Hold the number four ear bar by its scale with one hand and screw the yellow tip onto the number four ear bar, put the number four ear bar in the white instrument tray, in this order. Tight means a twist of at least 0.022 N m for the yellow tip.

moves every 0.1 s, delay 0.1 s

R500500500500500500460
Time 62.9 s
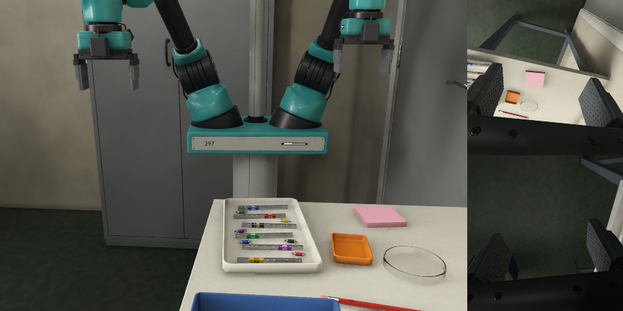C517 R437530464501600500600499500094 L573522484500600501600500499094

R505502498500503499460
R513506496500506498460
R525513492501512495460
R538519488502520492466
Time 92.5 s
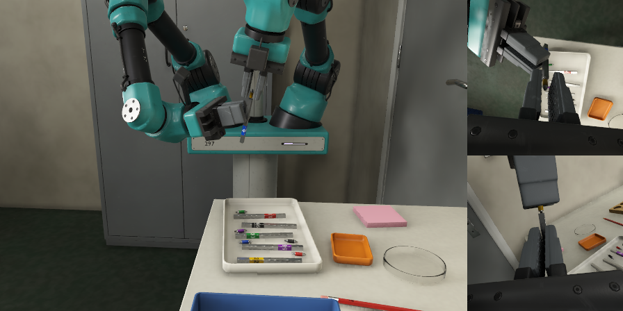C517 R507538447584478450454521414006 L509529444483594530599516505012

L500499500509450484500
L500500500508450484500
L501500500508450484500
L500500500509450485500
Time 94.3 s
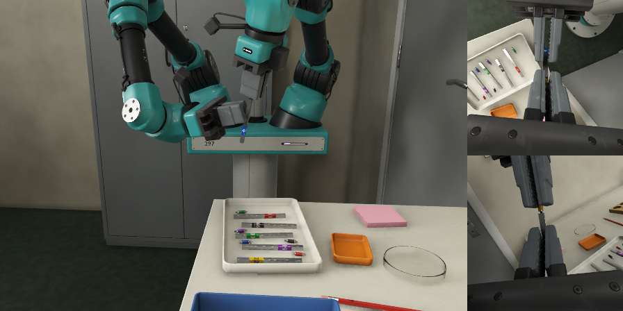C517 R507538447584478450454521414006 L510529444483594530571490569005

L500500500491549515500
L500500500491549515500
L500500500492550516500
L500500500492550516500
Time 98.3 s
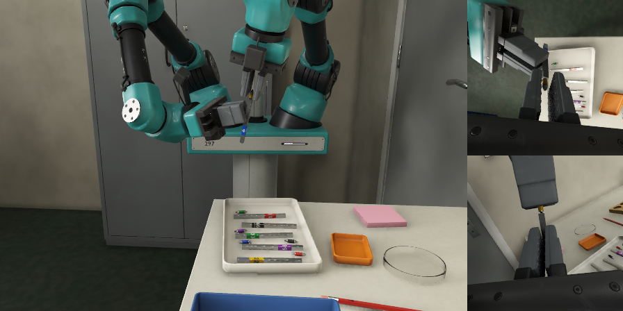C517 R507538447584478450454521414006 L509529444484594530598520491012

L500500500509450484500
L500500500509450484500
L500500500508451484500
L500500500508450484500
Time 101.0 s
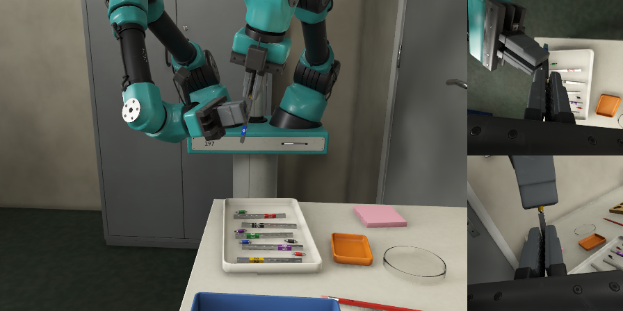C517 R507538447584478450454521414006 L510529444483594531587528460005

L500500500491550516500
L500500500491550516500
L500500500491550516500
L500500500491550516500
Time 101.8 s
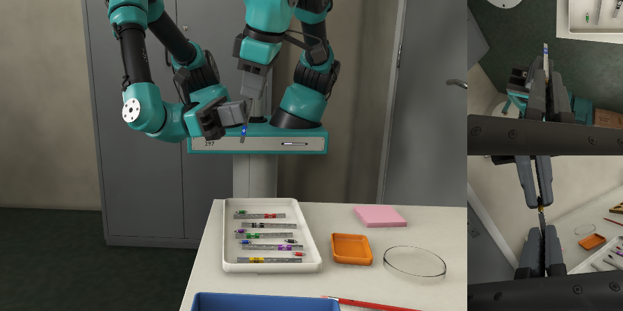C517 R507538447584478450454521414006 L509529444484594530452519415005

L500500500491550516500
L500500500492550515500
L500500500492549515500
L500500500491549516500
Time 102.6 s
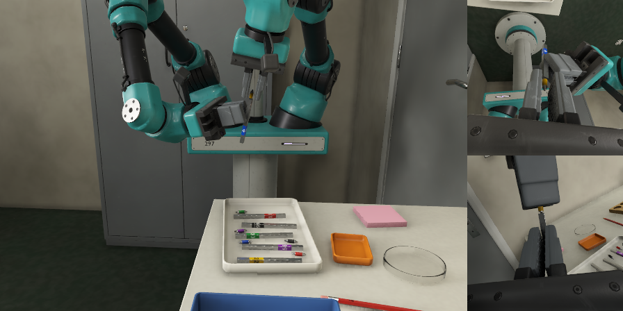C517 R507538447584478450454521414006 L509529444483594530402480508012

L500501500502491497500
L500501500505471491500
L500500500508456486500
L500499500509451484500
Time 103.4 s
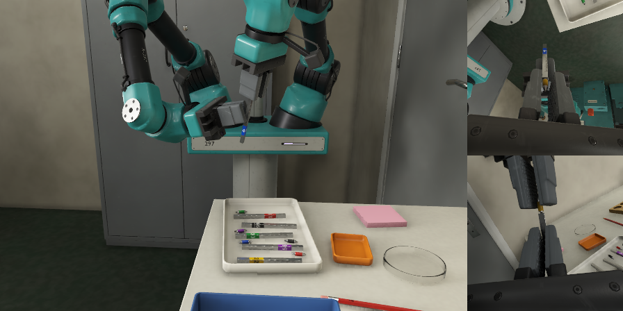C517 R507538447584478450454521414006 L509529444484594531452520414012

L500500500509450484500
L500500500508451485500
L500500500508451485500
L500500500509451484500
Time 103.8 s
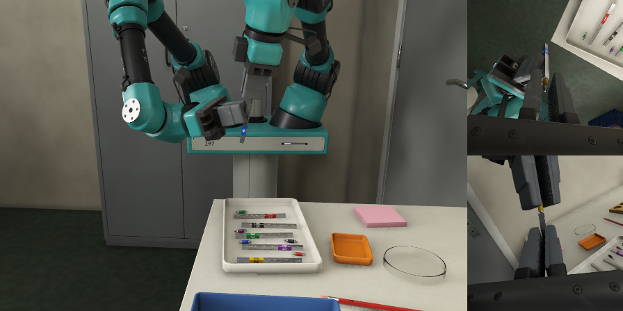C517 R507538447584478450454521414006 L510529444483594530528534410012

L500500500509450484500
L500500500509451484500
L500499500509451485500
L500501500509450485500
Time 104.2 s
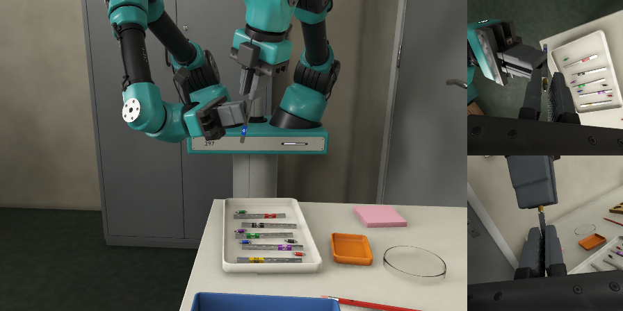C517 R507538447584478450454521414006 L509529444484594531587528460012

L501500500508450484500
L500500500508451484500
L499500500509451484500
L500500500509450484500
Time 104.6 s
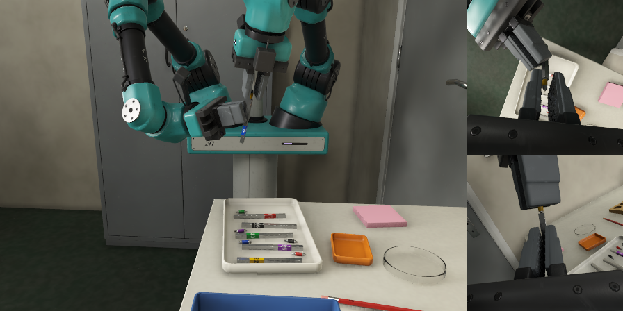C517 R507538447584478450454521414006 L510529444484594530596508525012

L500501500508450484500
L500499500508450485500
L500500500509450485500
L500500500508458487500
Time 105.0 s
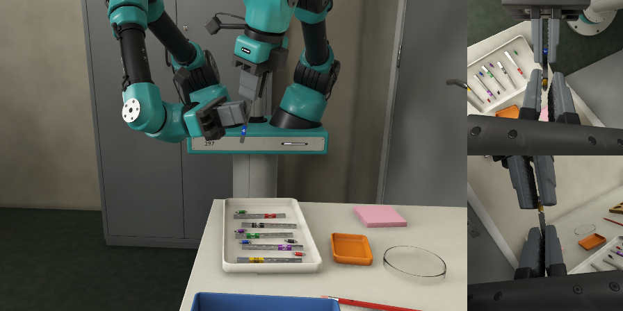C517 R507538447584478450454521414006 L509529444483594531544479588012

L500500500504477492500
hold
L500500500
L500501500500500500494
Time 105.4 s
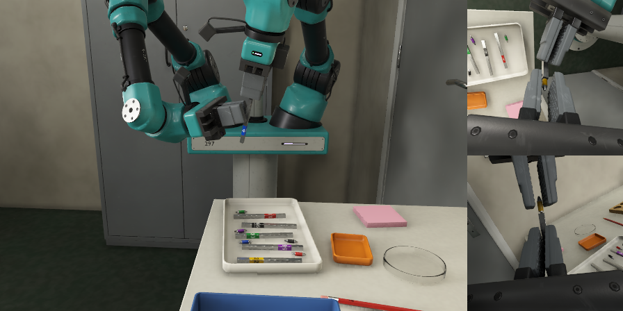C517 R507538447584478450454521414006 L510529444484594531523474594012

hold
L500500500
hold
L500500500499508503500
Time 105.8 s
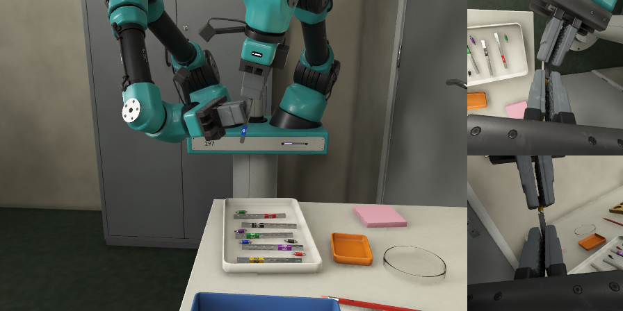C517 R507538447584478450454521414006 L509529444484594531523473594006

L500500500495527509500
L500500500492543514500
L500500500491549515500
L500500500492550515500
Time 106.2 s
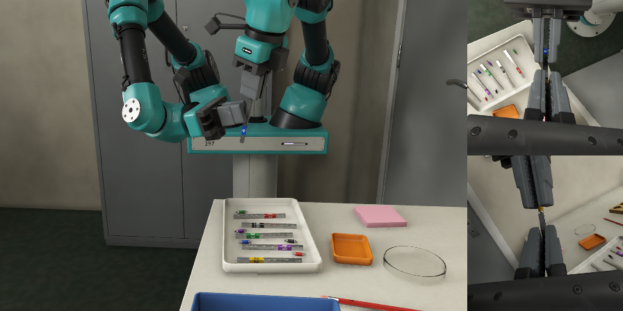C517 R507538447584478450454521414006 L509529444484594530572490569005

L500500500492550516500
L500500500492549516500
L500500500491550516500
L500500500491550516500
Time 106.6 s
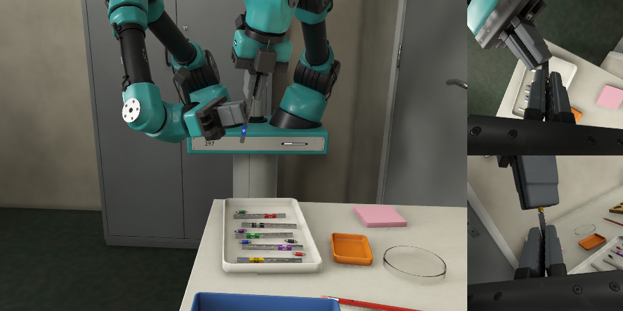C517 R507538447584478450454521414006 L509529444484594531599517500005

L500500500491549516500
L500500500491549515500
L500500500491550515500
L500500500491551516500
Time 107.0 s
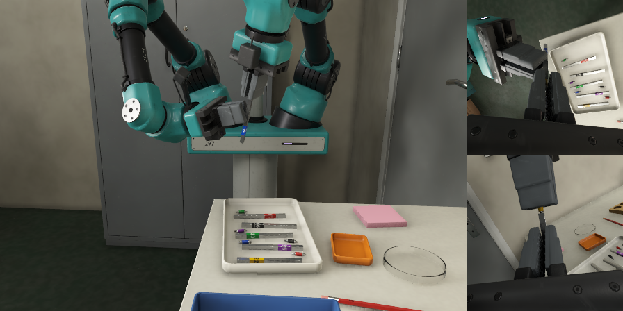C517 R507538447584478450454521414006 L509529444484594530565533432005

L500500500492550516500
L500500500492550515500
L500500500491549515500
L500499500491549516500
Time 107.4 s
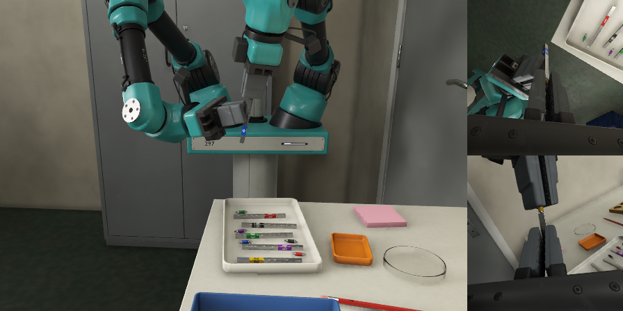C517 R507538447584479450454521414006 L509529444484594531502531405005

L500499500491549516500
L500500500491550516500
L500500500492549515500
L500500500492550516500
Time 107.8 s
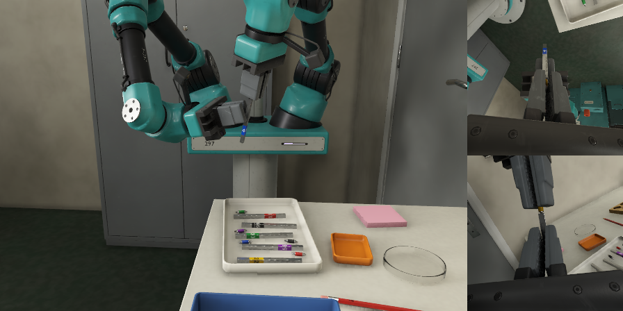C517 R507538447584478450454521414006 L509529444484594531425508435005

L500500500491550516500
L500500500491550516500
L500500500492544514500
L500500500496525508500
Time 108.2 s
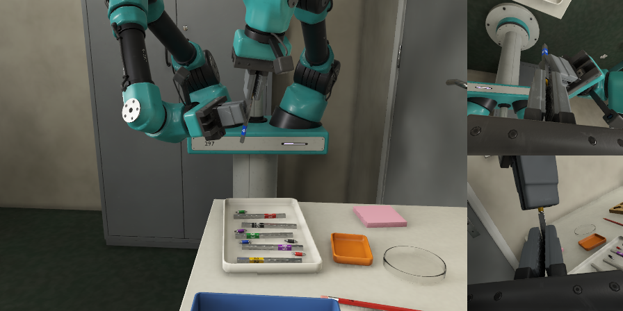C517 R507538447584478450454521414006 L509529444484594531402483501005

hold
hold
L500499500500500500510
L500500500500500500507
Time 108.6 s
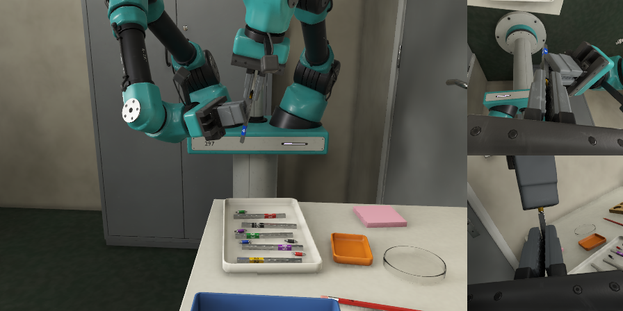C517 R507538447584478450454521414006 L509529444484594531402481508009

hold
hold
L500500500500499500500
L500500500502485495500
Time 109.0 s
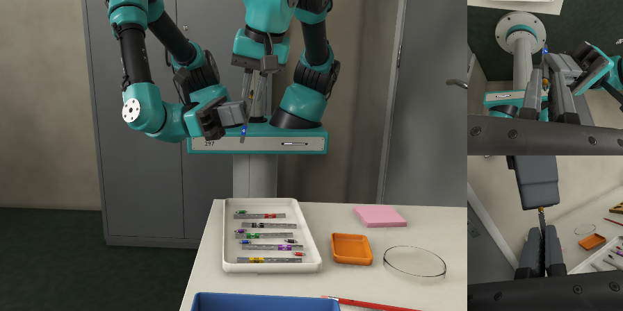C517 R507538447584478450454521414006 L509529444484594531402481507012

L500500500506465489500
L500500500508454486500
L500500500509451485500
L500500500509451484500
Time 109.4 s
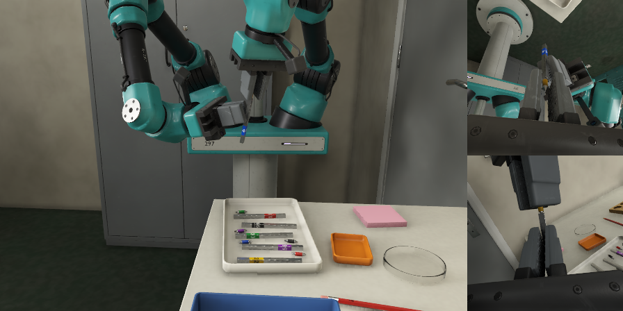C517 R507538447584478450454521414006 L509529444483594530415502447012

L500500500509451484500
L500500500508450484500
L500500500508450484500
L500500500509450484500
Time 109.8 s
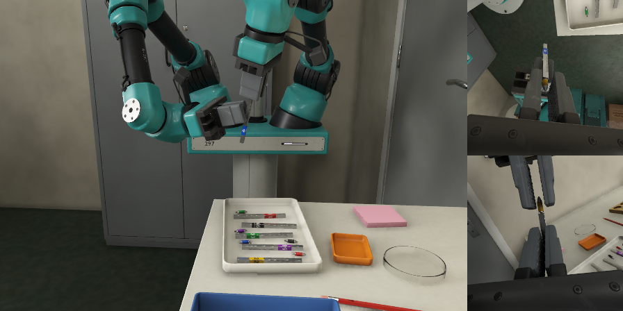C517 R507538447584478450454521414006 L509529444484594530477526406012

L500500500509451485500
L500500500509451485500
L500500500509451484500
L500501500509450484500
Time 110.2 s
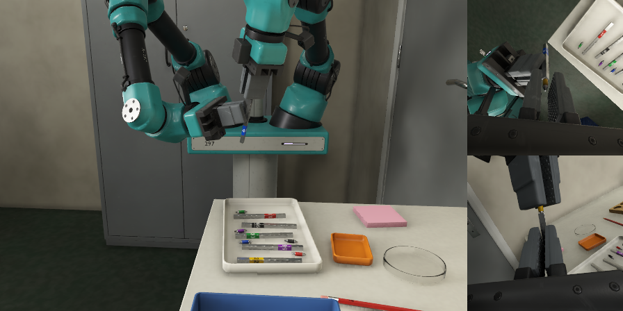C517 R507538447584478450454521414006 L509529444484594531552535422012

L500500500508450484500
L500499500508451484500
L500500500509451485500
L500501500509451485500
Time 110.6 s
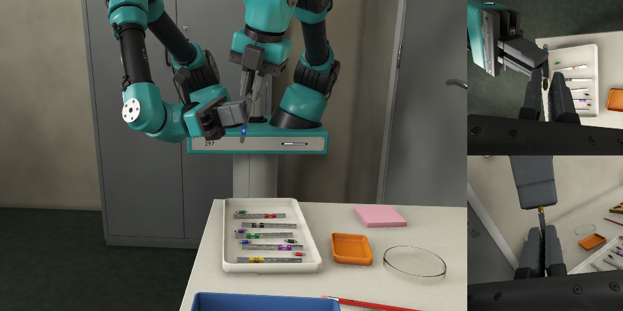C517 R507538447584478450454521414006 L509529444484594531596522484012

L500500500509450484500
L500500500508450484500
L500500500508450484500
L500500500509451485500
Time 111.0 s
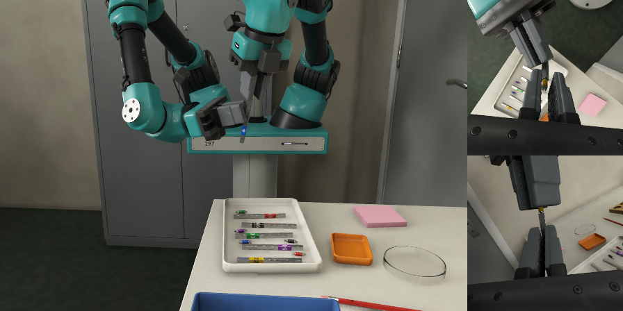C517 R507538447584478450454521414006 L509529444484594530583496556012

L500500500509450485500
L501500500508451484500
L500500500506463488500
L499500500503484495500
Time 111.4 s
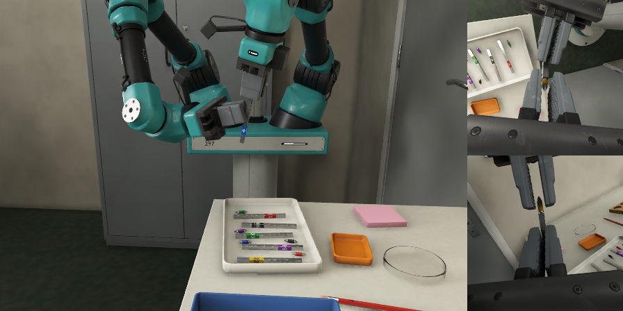C517 R507538447584478450454521414006 L509529444484594530527475593012

L500500500
L500500500500500500494
hold
hold
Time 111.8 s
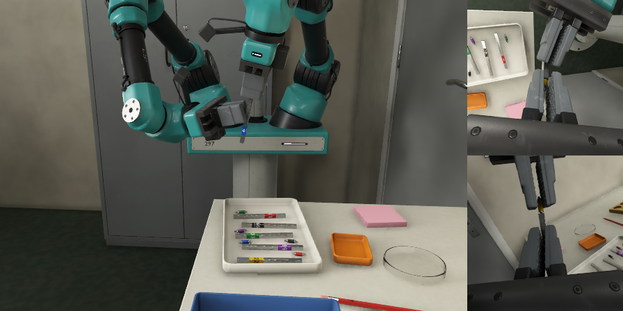C517 R507538447584478450454521414006 L509529444484594531523474594006

hold
hold
L500500500498513504500
L500500500494533511500
L500500500492546515500
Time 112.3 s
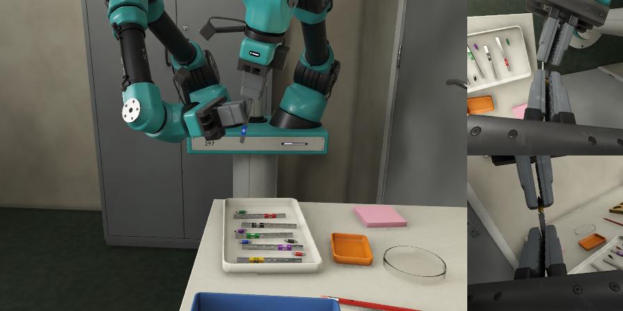C517 R507538447584478450454521414006 L509529444484594531546480586005

L500500500491549515500
L500500500491550515500
L500500500492549516500
L500500500492550516500
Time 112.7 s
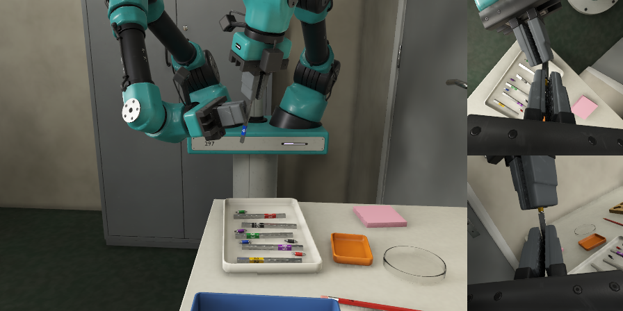C517 R507538447584478450454521414006 L509529444484594531594506532005

L500500500491550516500
L500500500491550516500
L500500500491549515500
L500500500491550515500
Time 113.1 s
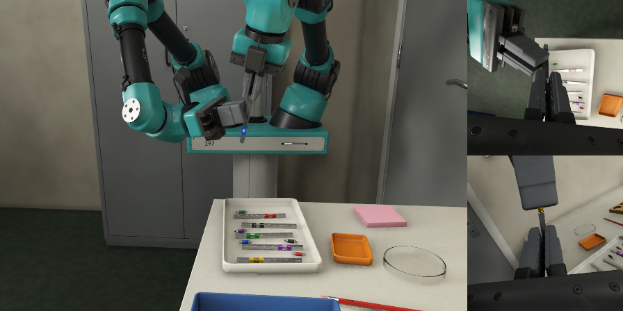C517 R507538447584478450454521414006 L509529444483594531590527467005

L500500500491550516500
L500500500492549516500
L500500500492549515500
L500500500491550515500
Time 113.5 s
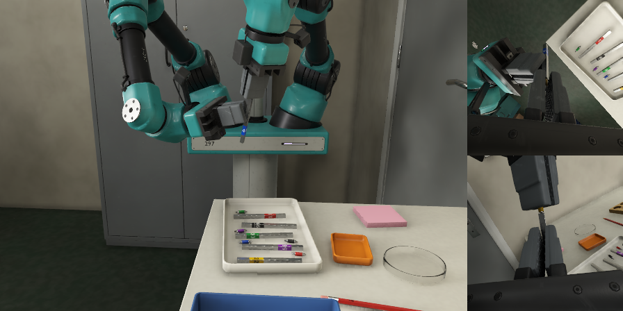C517 R507538447584478450454521414006 L509529444484594531526534410005

L500500500491550516500
L500500500491550516500
L500500500492549516500
L500499500491550516500
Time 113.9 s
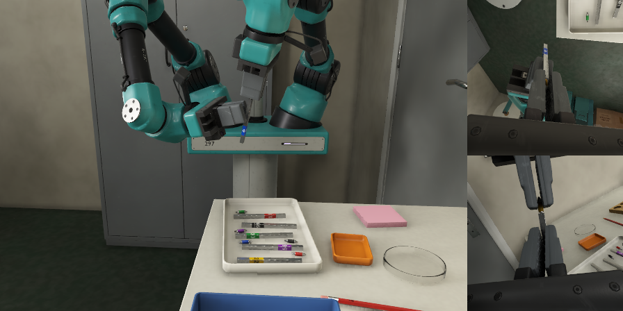C517 R507538447584478450454521414006 L509529444484594530458521412005

L500500500491550516500
L500499500491549515500
L500500500492549515500
L500500500491550516500
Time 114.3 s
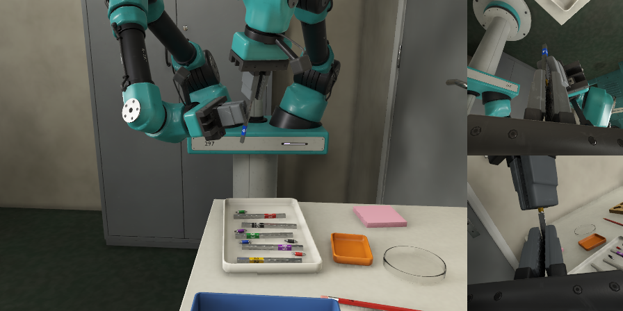C517 R507538447584478450454521414006 L509529444484594531404493473005

L500500500493538513507
L500500500497519506500
hold
L500500500500500500500
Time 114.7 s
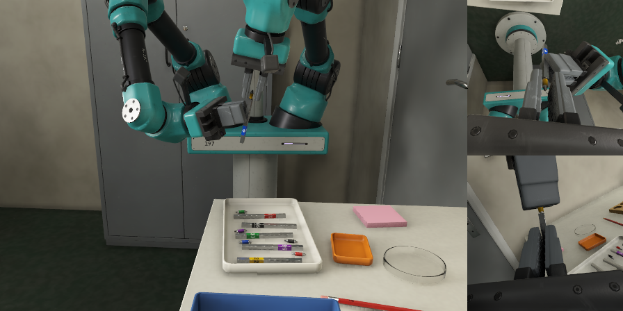C517 R507538447584478450454521414006 L509530444484594531402481508012

L500499500502488497500
L500500500505468490500
L500501500508455485500
L500500500509451484500
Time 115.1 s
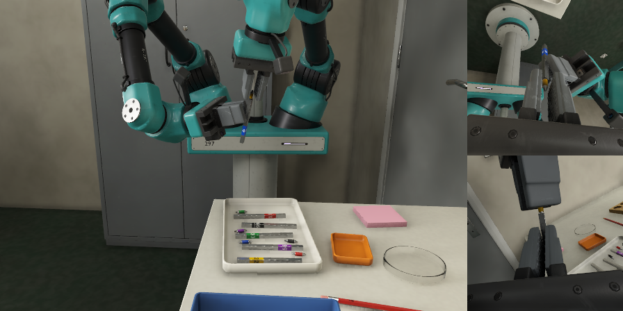C517 R507538447584478450454521414006 L509529444484594531405494468012

L500500500508450484500
L500499500508450484500
L500500500509451485500
L500501500509450485500
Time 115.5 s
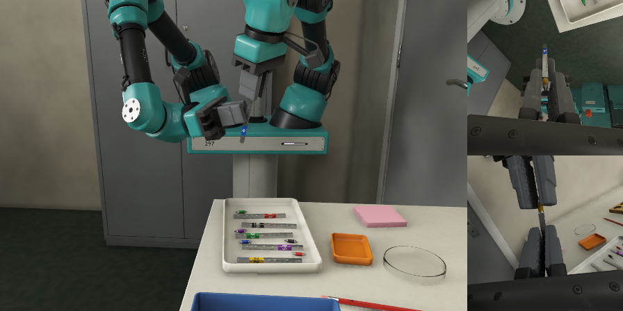C517 R507538447584478450454521414006 L509529444484594531454520413012

L500500500508451484500
L500500500509451484500
L500500500509450484500
L500500500508451485500
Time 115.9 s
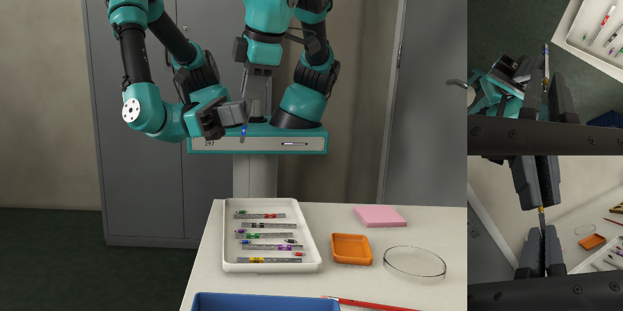C517 R507538447584478450454521414006 L509529444484594531521534408012

L500500500508451485500
L500500500509450484500
L500500500509450484500
L500500500509450484500
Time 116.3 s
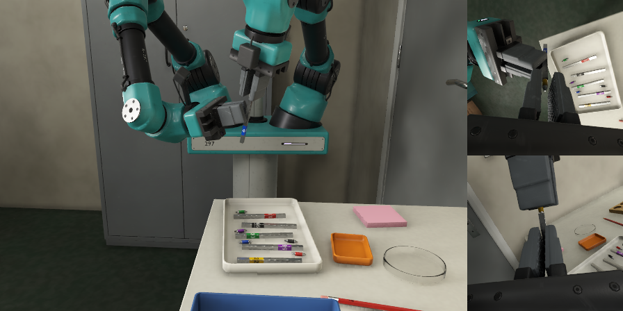C517 R507538447584478450454521414006 L509529444484594530588527462012

L500500500509450485500
L500500500509450485500
L500500500508451484500
L500500500508450484500
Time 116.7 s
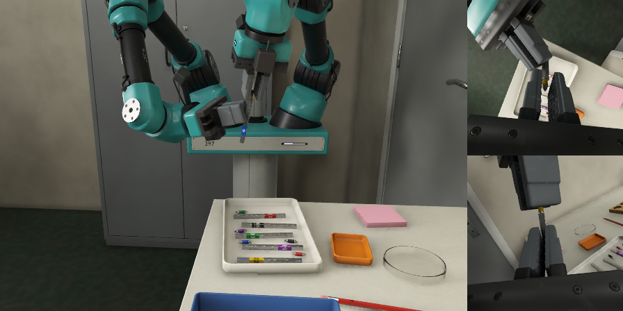C517 R507538447584478450454521414006 L509529444484594530593504537012

L500500500509451485500
L501500500507461488500
L500500500503482494500
L500499500
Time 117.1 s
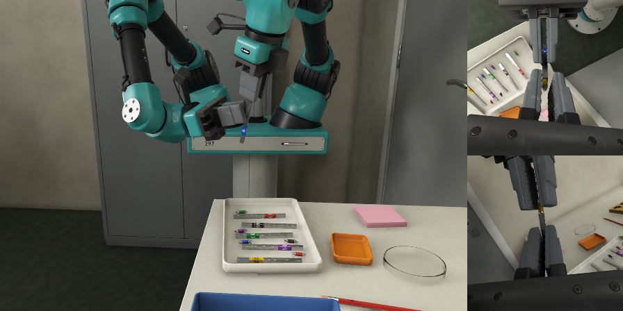C517 R507538447584478450454521414006 L510529444484594530561485578012

hold
hold
L500500500500500500494
hold
hold
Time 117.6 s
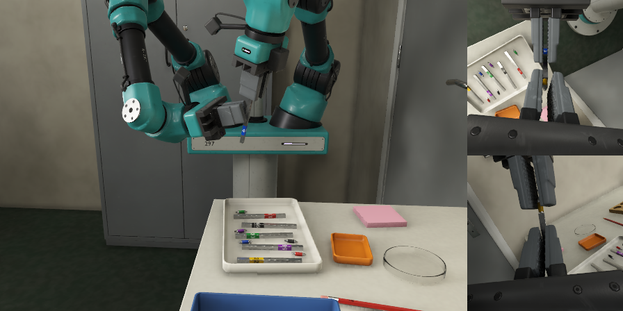C517 R507538447584478450454521414006 L510529444484594530560485578006

hold
L500500500498511504500
L500500500495531510500
L500500500492545514500
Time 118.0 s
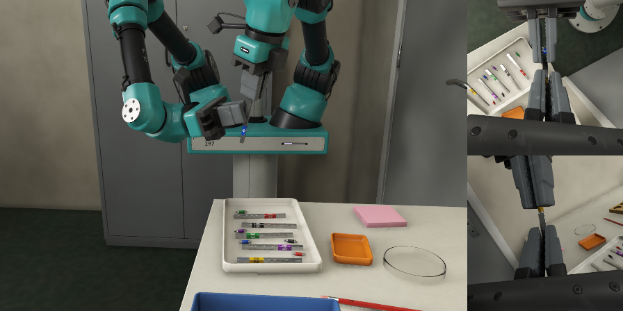C517 R507538447584478450454521414006 L510529444483594531577493564005

L500500500491549515500
L500500500491550516500
L500500500492550516500
L500500500492550516500
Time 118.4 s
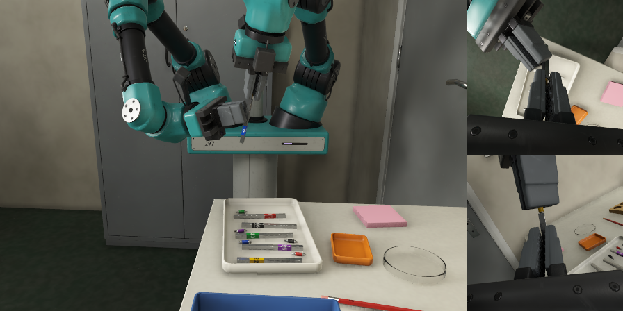C517 R507538447584478450454521414006 L509529444483594531598519495005

L500500500491550516500
L500500500491549515500
L500500500491550515500
L500500500491550516500
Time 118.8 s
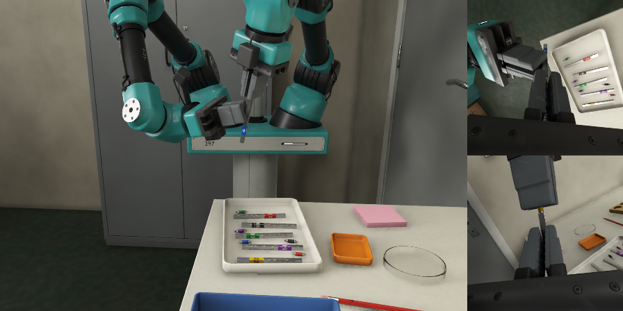C517 R507538447584479450454521414006 L509529444484594531561534428005

L500500500491550516500
L500500500491550516500
L500500500491550516500
L500500500491550515500
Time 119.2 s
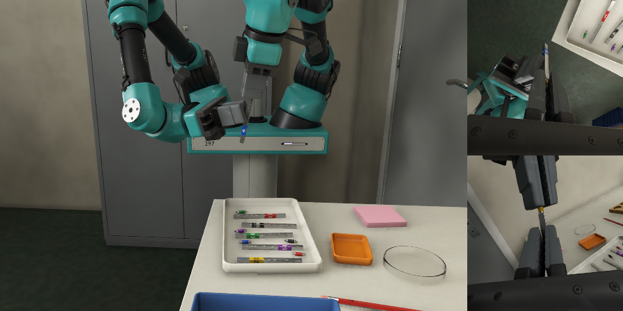C517 R507538447584479450454521414006 L509529444483594530486528405005

L500500500492549515500
L500500500492549516500
L500500500491550516500
L500500500491550516500
